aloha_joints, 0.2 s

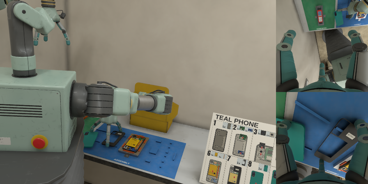R joints 68 49 -83 110 -136 97 -35, 452 -231 12, 2 7 -100, -40 -91 -7, 142, tips 0 -91 141, 82 45 140, -82 46 140. L joints 135 11 -99 65 -101 137 -84, 466 46 495, 0 0 -100, 0 -100 0, 142, tips 0 82 147, 71 -41 147, -71 -41 147. Torso joints 355. Base. Camera -669 -278 666, 94 -9 -33, -7 -100 7
[2.351, 0.184, -1.729, 1.142, -1.770, 2.397, -1.470, 1.00, 0.000, 0.082, 0.147, 0.071, -0.041, 0.147, -0.071, -0.041, 0.147, 1.179, 0.860, -1.452, 1.926, -2.380, 1.701, -0.612, 1.00, 0.000, -0.091, 0.141, 0.082, 0.045, 0.140, -0.082, 0.046, 0.140, 0.355, 0.000, 0.000, 0.000]

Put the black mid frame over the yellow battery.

[2.351, 0.185, -1.729, 1.142, -1.770, 2.397, -1.470, 1.00, 0.000, 0.082, 0.147, 0.071, -0.041, 0.147, -0.071, -0.041, 0.147, 1.178, 0.860, -1.452, 1.926, -2.380, 1.702, -0.612, 1.00, 0.000, -0.090, 0.142, 0.074, 0.043, 0.144, -0.075, 0.044, 0.143, 0.355, 0.000, 0.000, 0.000]
